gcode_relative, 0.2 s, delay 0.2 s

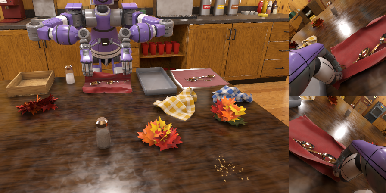R 508 -101 805, 0 0 -100, 100 0 0, 0, tips 16 44 122, 21 58 124, 4 58 124, -13 55 122. L 516 99 804, 0 0 -100, -100 0 0, 0, tips 16 -43 122, 21 -56 125, 4 -57 124, -12 -54 122. Base. Camera 1770 -12 1258, -88 16 -44, 18 98 0

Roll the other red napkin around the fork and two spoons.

T1 G91 G1 X12.0 Y-0.3 Z-0.1
T2 G91 G1 X10.5 Y0.3 Z0.0
